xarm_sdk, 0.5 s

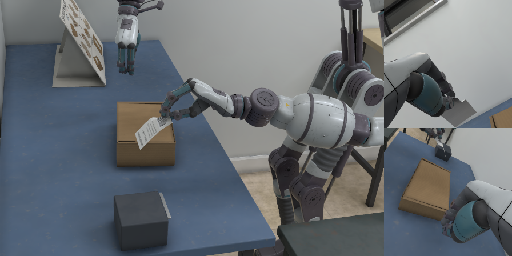R 681 -98 159, -1 0 -100, 42 91 -1, 0, tips 21 50 153, 30 65 154, 6 63 154. L 656 290 196, 85 -9 -52, -51 6 -86, 0, tips 21 -48 152, 30 -62 154, 6 -65 153. Base. Camera 1015 1542 877, -28 -83 -49, -95 29 6
right.set_servo_cartesian([680.8, -98.3, 158.8, -179.5, -0.5, 155.0])
right.set_gripper_position(0)
right.move_thumb(20.9, 49.8, 152.5)
right.move_index(30.0, 64.5, 154.3)
right.move_middle(5.8, 63.5, 153.7)
left.set_servo_cartesian([656.2, 289.5, 195.5, -121.2, 0.2, -95.9])
left.set_gripper_position(0)
left.move_thumb(21.0, -48.3, 152.1)
left.move_index(30.2, -62.4, 154.0)
left.move_middle(6.4, -64.8, 152.9)
base.move(0.0, 0.0, 0.0)

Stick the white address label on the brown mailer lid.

right.set_servo_cartesian([698.6, -31.4, 144.8, -179.6, -0.4, 154.5])
right.move_thumb(21.4, 52.2, 151.8)
right.move_index(29.8, 61.7, 153.7)
right.move_middle(6.1, 62.8, 153.5)
left.set_servo_cartesian([660.8, 168.1, 202.1, -122.0, 0.2, -98.6])
left.move_thumb(24.1, -54.5, 150.1)
left.move_index(29.7, -57.7, 152.1)
left.move_middle(6.5, -64.0, 152.5)
base.move(0.0, -0.1, 0.0)
